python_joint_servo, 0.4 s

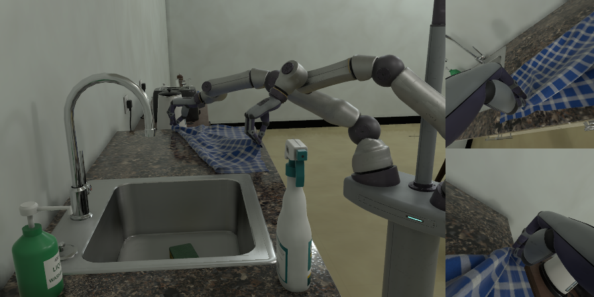R joints 58 42 45 10 12 -24, 401 -939 948, 28 -38 -88, 56 -69 47, 0, tips 16 39 136, 22 52 137, 6 53 137, -12 53 134. L joints -69 64 64 -46 53 73, 392 -370 985, 2 -3 -100, -95 32 -3, 0, tips 15 -43 136, 23 -55 138, 6 -53 135, -12 -53 133. Camera 1336 766 1387, -55 -78 -28, -81 58 -3
right.servo_j([1.012, 0.728, 0.785, 0.180, 0.214, -0.421])
right.gripper.move(0.000)
right.move_thumb(0.016, 0.039, 0.136)
right.move_index(0.022, 0.052, 0.137)
right.move_middle(0.006, 0.053, 0.137)
right.move_ring(-0.012, 0.053, 0.134)
left.servo_j([-1.209, 1.109, 1.114, -0.800, 0.919, 1.273])
left.gripper.move(0.000)
left.move_thumb(0.015, -0.043, 0.136)
left.move_index(0.023, -0.055, 0.138)
left.move_middle(0.006, -0.053, 0.135)
left.move_ring(-0.012, -0.053, 0.133)

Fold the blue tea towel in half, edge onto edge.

right.servo_j([1.030, 0.519, 0.997, 0.159, 0.277, -0.400])
right.move_thumb(0.021, 0.074, 0.119)
right.move_index(0.020, 0.031, 0.126)
right.move_middle(0.005, 0.041, 0.131)
right.move_ring(-0.012, 0.054, 0.134)
left.servo_j([-1.172, 0.983, 1.279, -0.931, 0.785, 1.293])
left.move_thumb(0.021, -0.078, 0.118)
left.move_index(0.021, -0.031, 0.126)
left.move_middle(0.005, -0.047, 0.132)
left.move_ring(-0.012, -0.052, 0.133)
